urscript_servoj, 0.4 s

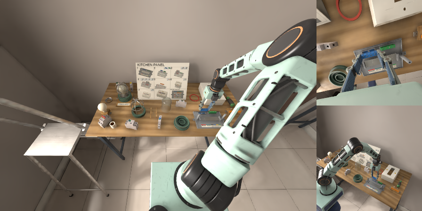R joints 44 40 25 102 -24 44 -6, 482 -212 74, -1 -1 -100, -1 -100 1, 54. Torso joints 414. Base. Head 0 50. Camera -3 135 685, 64 0 -77, 0 -100 0
servoj([0.7656, 0.6925, 0.4410, 1.7797, -0.4211, 0.7655, -0.0988])
rq_move(155)
set_torso([0.414])
set_base([0.000, 0.000, 0.0000])
set_head([-0.0008, 0.8780])

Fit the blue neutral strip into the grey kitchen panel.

servoj([0.7492, 0.7213, 0.4232, 1.7854, -0.4357, 0.7299, -0.0833])
rq_move(173)
